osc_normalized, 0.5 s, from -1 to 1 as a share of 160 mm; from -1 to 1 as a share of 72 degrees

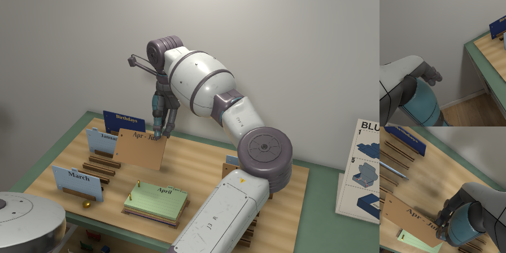R 739 -120 220, -68 5 -73, 71 -20 -68, 0, tips 21 49 153, 34 68 154, 9 67 155. L 632 493 243, 0 0 -100, -100 0 0, 119, tips 21 13 152, 30 -130 154, 6 -130 154. Base. Camera -190 -407 985, 78 16 -61, 21 -98 1

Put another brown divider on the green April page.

[-0.235, -0.253, -0.170, 0.015, 0.293, -0.031, 1.00, 0.000, 0.000, 0.000, 0.000, 0.000, 0.000, 0.000, 0.000, 0.000, 0.000, 0.000, 0.000, 0.000, 0.000, 0.000, -1.00, 0.000, 0.000, 0.000, 0.000, 0.000, 0.000, 0.000, 0.000, 0.000, 0.000, 0.000, 0.000]
